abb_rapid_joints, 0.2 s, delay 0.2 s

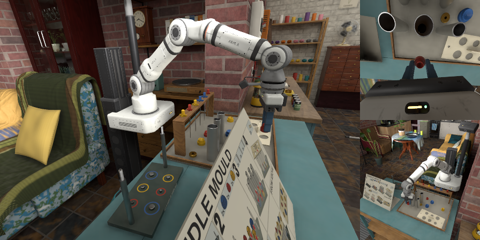R joints 18 48 62 0 69 152, 710 -215 144, 0 0 -100, -16 99 0, 29. Torso joints 502. Base. Camera 667 -841 416, -38 84 -39, 92 40 -5
MoveAbsJ [18.4,48.1,62.3,0.1,69.4,152.4], vmax, fine, tool0;
g_MoveTo 28.6;
Set_torso [501.6];
Set_base [0.0,0.0,0.0];

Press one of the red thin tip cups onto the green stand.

MoveAbsJ [23.1,37.2,74.1,0.1,68.7,147.7], vmax, fine, tool0;
g_MoveTo 0.0;
Set_base [0.2,0.0,0.0];
